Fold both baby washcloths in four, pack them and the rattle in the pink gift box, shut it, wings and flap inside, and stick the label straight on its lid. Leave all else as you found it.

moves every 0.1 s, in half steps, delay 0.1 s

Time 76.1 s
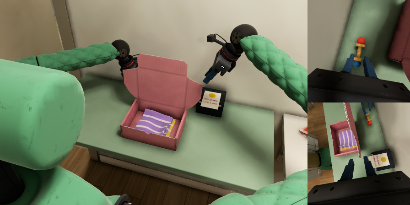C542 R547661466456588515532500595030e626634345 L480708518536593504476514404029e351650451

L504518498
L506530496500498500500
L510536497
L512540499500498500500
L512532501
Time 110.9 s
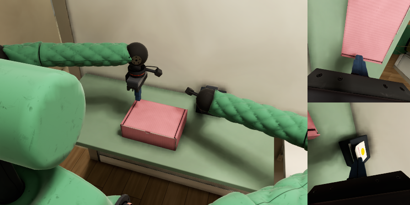C542 R559696477525561576518420558000e626634344 L481692473500600500468500405000e355632454

R477446446539500486500e510518469
R464458440541500487500
R446474438537500486500
R419488451527500490500
R396500465518500493500e468546566
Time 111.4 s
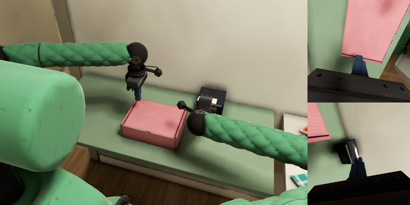C542 R547686461529528591508404527000e628642337 L480692472500600500468500405000e355632454

R381508476512502497500e456544591
R379510480510502497500e450546597
R377508480508500497500e440550598
R377510478508500497500e432554598
R381508478508502497500e428552596
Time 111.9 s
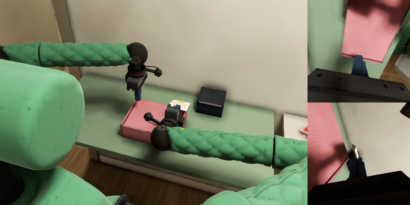C542 R515689455531519593506402518000e614654361 L481692473500600500468500405000e356631455

R385510479508502497500e424550591
R413506484e438538566
R439504490504500498500e453528545
R468500494
hold
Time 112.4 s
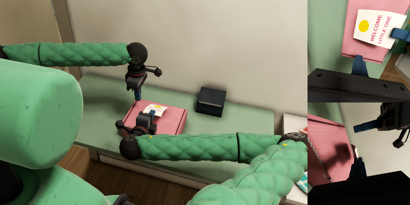C542 R495691452532514594504401513000e599663377 L480692473500600500468500405000e356631454

hold
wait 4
R500498498
hold
hold
hold
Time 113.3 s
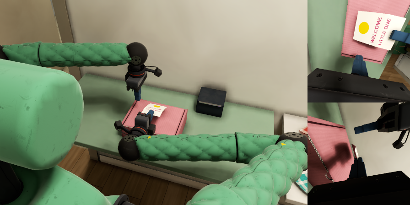C542 R495691452532514594504401513000e599663377 L480692473500600500468500405000e355631454

R500508498502500500500 L512500495
R500518496504500500500 L528504494
R502528496504500498500 L541510491
R500530494504500498500 L549510489
R499528492e494514500 L551512489e556510506
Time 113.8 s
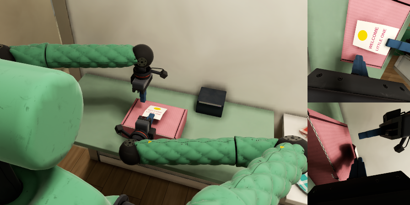C542 R495697451532511594503401511000e598667376 L488694471500600500468500405000e363633456

R497524492 L551512489e554512505
R496516494 L543516489500500498500e546518503
R496508496 L535522490e542518503
L525526490e534524500
R498498498 L516528493e526524500
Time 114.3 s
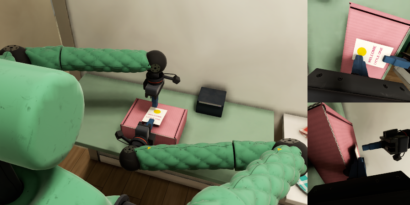C542 R495701450532511594504401510000e598668376 L499699469500600500468500405000e373635457

L508524495
L502518496
L500510498
L498510498
hold
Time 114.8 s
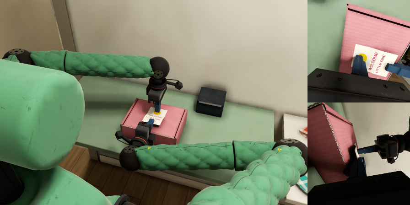C542 R495701450532511594504401510000e598668376 L501705469500600500468500405000e376638457

hold
hold
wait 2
R496498498
hold
R496496498
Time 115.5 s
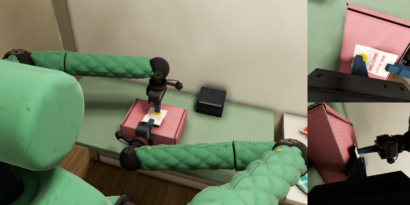C542 R495701450532511594504401510000e598668376 L501705469500600500468500405000e376639457

hold
hold
R496496498502500500514
R496496498502500500512
R496498498500500500500
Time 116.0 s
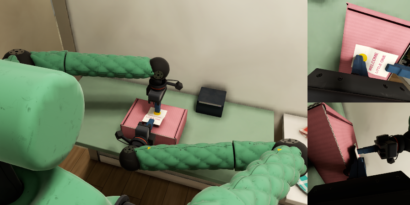C542 R495701450532510594504401510010e597668376 L501705469500600500468500405000e376639457

R496498498
R496496496
R491494481
R486494465
R489494451
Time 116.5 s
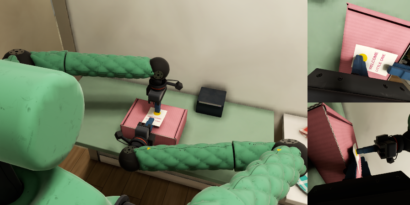C542 R495701449532511594504401510014e597669376 L501705469500600500468500405000e376639457

R503494448e511502485
R538498444e541488457 L496492500
R572500446e565478428 L496484496
R583500449e572474414 L493476482
R573500457e561474422 L488476465
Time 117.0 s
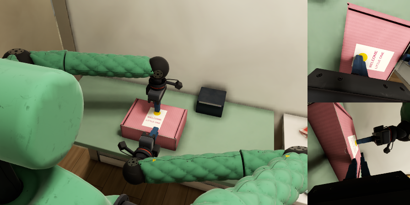C542 R502701435532511594504401510012e605668367 L501704469500600500468500405000e375638457

R540498475e535482454 L483490459
R511500491 L482510461
L487522477
L495522492
L498512496
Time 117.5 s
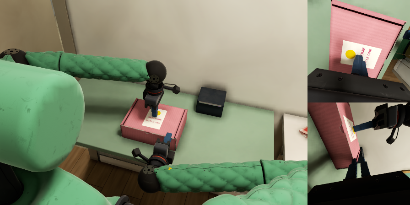C542 R512701430532511594504401510012e613665356 L498705460500600500468500405000e372639456

R498496498
L498494496
L498486496
L493476486
L486474469
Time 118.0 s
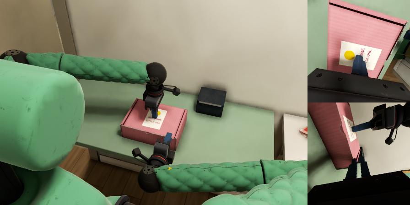C542 R512701430532511594504401510012e613665356 L498704459500600500468500405000e371638456

L483490459
L485508459
L490518471
L495520488
L498514498
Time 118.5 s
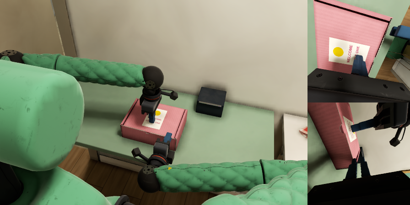C542 R512701430532511594504401510012e613665356 L495705451500600500468500405000e369640456

hold
L498492500
L498478500e504486502
L494456500e502478502
L482438501500500500540e488474501
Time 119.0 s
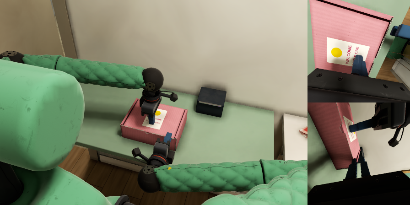C542 R512701430532511594504401510012e613665356 L495703451500600500468500405000e369637456

L447434507e452470497
L413434514
L395434517
L391434519
L401442516
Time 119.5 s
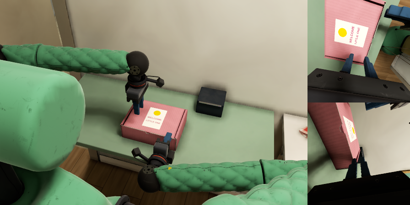C542 R512701430532511594504401510012e613665356 L476686454500600500468500405040e347629452

L421452513e429476479
Re500498502 L456474505
L484490501
hold
hold
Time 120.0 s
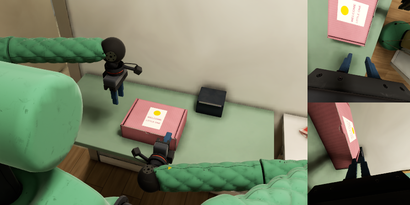C542 R512701430532511594504401510012e613665356 L462678456500600500468500405040e336624449

R512492493
R529486488500500500528
R549480479
R566476472e549456425 L500496498
R574474471e552448415 Le506514502
